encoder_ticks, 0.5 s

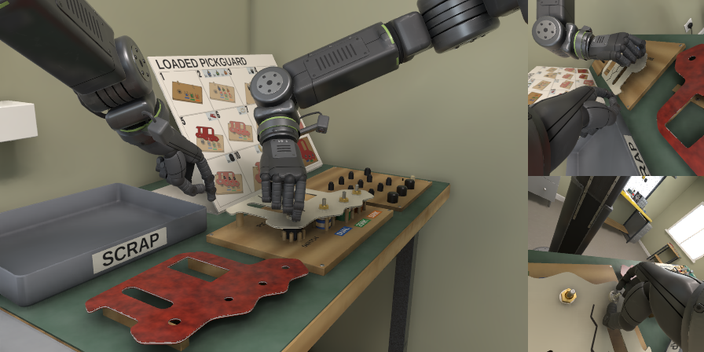R joints 67 3 -102 53 121 -76 -110, 433 42 29, -6 3 -100, -86 50 7, 14, tips 14 21 90, 14 58 92, 6 37 62, -8 34 55, -18 33 50. L joints 72 55 -103 97 98 -30 -48, 496 191 66, 13 4 -99, -27 96 0, 0, tips 28 -66 80, 24 -92 102, 5 -33 54, -8 -32 50, -19 -32 46. Torso joints 849. Base. Camera -68 461 273, 78 -57 -26, -59 -81 1
2812,2087,891,2648,3421,1184,795,14,14,21,90,14,58,92,6,37,62,-8,34,55,-18,33,50,2862,2677,880,3147,3159,1711,1507,0,28,-66,80,24,-92,102,5,-33,54,-8,-32,50,-19,-32,46,849,0,0,2048

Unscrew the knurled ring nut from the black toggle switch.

2865,2281,790,3002,3329,1690,1384,13,14,22,90,14,57,92,6,37,62,-8,34,54,-17,33,49,2860,2677,880,3145,3161,1713,1504,0,27,-66,80,24,-92,102,5,-33,54,-8,-32,49,-18,-32,46,850,0,0,2048
